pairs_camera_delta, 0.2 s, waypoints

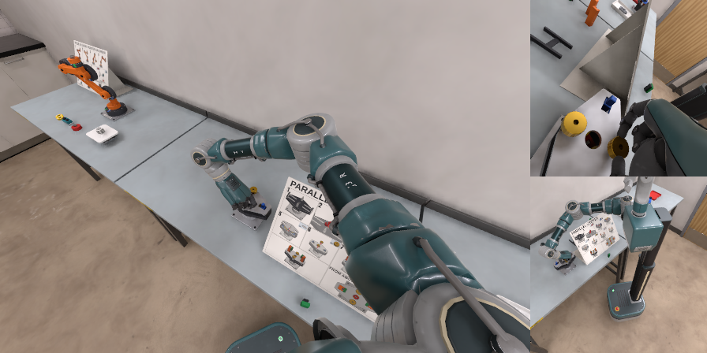R -79 98 699, -1 65 76, 79 47 -39, 11, tips 13 29 107, 21 66 108, 6 45 62, -10 43 56, -22 42 51. Base. Camera 1515, 0 -65 -76

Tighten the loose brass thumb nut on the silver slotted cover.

position x=-1 y=-1 z=+0 rotation rx=-0.1 ry=+3.2 rz=+3.8 grip=-11 thumb thumb_x=+11 thumb_y=+22 thumb_z=-13 index index_x=+1 index_y=-21 index_z=-12 middle middle_x=+0 middle_y=+0 middle_z=+0 ring ring_x=+0 ring_y=+0 ring_z=+0 little little_x=+1 little_y=-1 little_z=+1 | base forward=+0 left=+0 turn_left=+0.0
